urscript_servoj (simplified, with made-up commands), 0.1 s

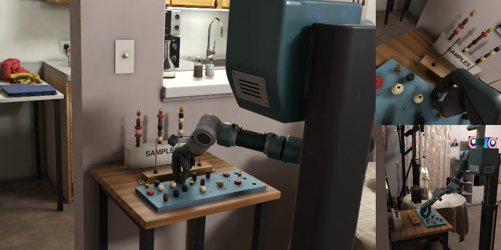R joints 15 18 -42 98 -5 -68 47, 515 -29 33, 5 0 -100, 100 0 5, 6, tips 15 35 124, 24 55 126, 6 57 125, -10 40 65, -21 39 58. Torso joints 837. Base. Camera -636 640 574, 83 -49 -26, -50 -86 5
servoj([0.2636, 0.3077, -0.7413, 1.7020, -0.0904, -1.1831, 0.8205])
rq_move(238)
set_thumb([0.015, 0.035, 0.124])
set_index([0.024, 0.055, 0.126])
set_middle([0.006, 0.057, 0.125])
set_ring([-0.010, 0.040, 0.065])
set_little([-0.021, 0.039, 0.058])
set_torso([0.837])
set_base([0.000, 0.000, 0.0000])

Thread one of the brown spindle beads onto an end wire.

servoj([0.2662, 0.3090, -0.7387, 1.7170, -0.0857, -1.1989, 0.8157])
rq_move(255)
set_thumb([0.016, 0.039, 0.123])
set_index([0.023, 0.053, 0.125])
set_middle([0.006, 0.055, 0.124])
set_ring([-0.010, 0.040, 0.062])
set_little([-0.021, 0.039, 0.055])
set_base([0.000, 0.000, 0.0001])
